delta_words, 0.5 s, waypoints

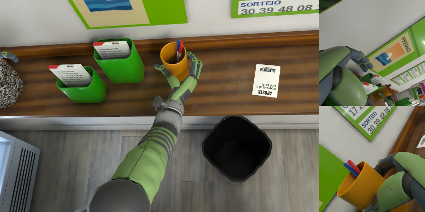R -121 888 495, -34 21 92, 94 0 35, 81, tips 15 -10 144, 24 86 144, 6 87 144. L -560 719 390, 98 10 -16, -16 -5 -99, 118, tips 15 27 141, 23 -110 144, 6 -110 144. Camera 1954, -17 92 36, 98 18 0

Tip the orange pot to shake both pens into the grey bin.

R right 52 up 9 near 100 tipnear 4 tipright 3 close 15t500512503i499491499m499493499 L near 1 tipaway 0
